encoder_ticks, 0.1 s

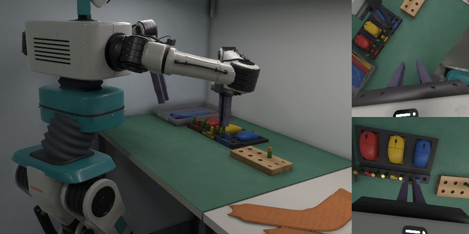R joints 67 62 -66 103 81 -97 64, 447 -337 80, -1 0 -100, -43 -90 1, 13. L joints 83 -9 -74 104 77 -97 39, 286 -164 177, 8 -25 -97, -94 -34 1, 39. Torso joints 340. Base. Camera -759 -920 474, 80 53 -27, 56 -83 2
2812,2753,1301,3221,2966,949,2771,13,2988,1942,1211,3231,2926,944,2495,39,340,0,0,2048

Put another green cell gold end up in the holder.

2800,2752,1298,3220,2957,965,2771,11,2988,1942,1210,3231,2926,945,2495,39,340,0,0,2048
